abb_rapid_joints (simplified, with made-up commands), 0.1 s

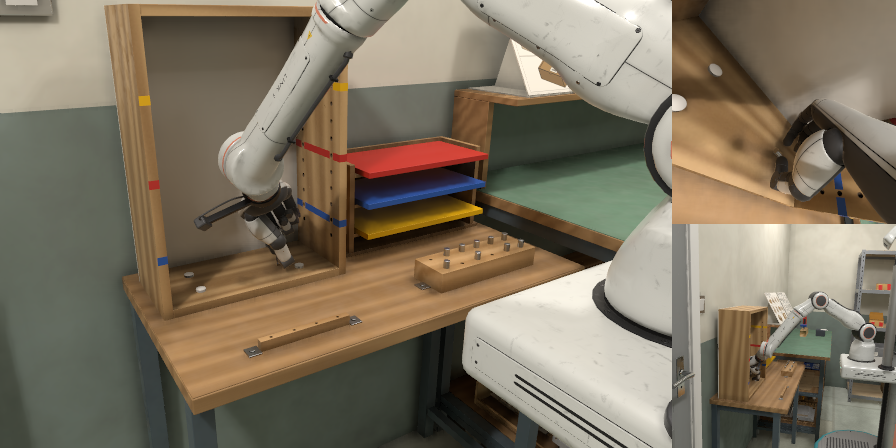R joints -22 54 87 116 -46 -83, 744 119 31, -2 -42 -91, 99 -15 5, 11, tips 24 44 155, 25 90 157, 9 62 105, -14 57 94, -31 55 84. Torso joints 515. Base. Camera -181 561 480, 80 -49 -35, -52 -85 0
MoveAbsJ [-22.4,53.6,86.9,116.2,-46.0,-82.7], v10, fine, tool0;
g_MoveTo 10.8;
Set_thumb [24.3,43.7,154.5];
Set_index [24.6,90.0,156.8];
Set_middle [9.0,61.5,105.3];
Set_ring [-14.1,57.1,93.7];
Set_little [-30.6,55.5,84.3];
Set_torso [515.0];
Set_base [0.0,0.0,0.0];

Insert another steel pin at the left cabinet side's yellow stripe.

MoveAbsJ [-22.4,54.6,86.6,115.3,-45.9,-81.9], v60, fine, tool0;
g_MoveTo 10.7;
Set_thumb [24.2,43.6,154.4];
Set_index [24.5,89.4,156.6];
Set_middle [8.9,61.6,105.5];
Set_ring [-14.0,57.3,94.2];
Set_little [-30.0,56.0,84.4];
Set_base [0.0,0.1,0.0];
